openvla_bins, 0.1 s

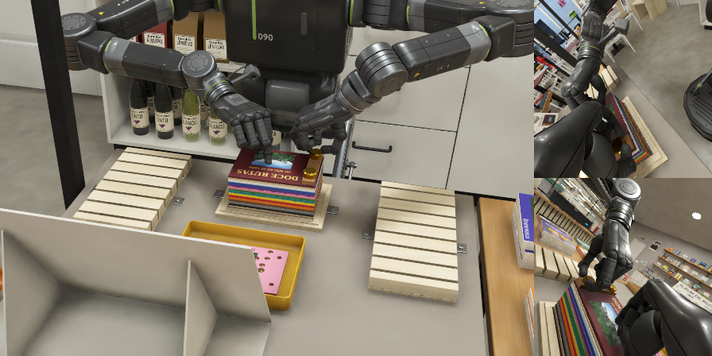R -2 -36 1255, 31 95 7, 51 -11 -85, 0, tips 21 44 80, 17 48 125, 6 43 74, -10 40 66, -23 39 60. L 92 -43 1274, -2 84 54, 96 16 -22, 6, tips 20 -32 107, 18 -62 108, 7 -45 62, -10 -43 56, -22 -41 51. Camera 1531, 2 -84 -54

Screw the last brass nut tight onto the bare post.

128 128 128 128 128 128 0 128 128 128 128 129 128 128 128 128 128 128 128 128 128 128 128 128 128 128 128 128 0 129 133 133 126 123 133 128 128 128 128 128 128 128 128 128
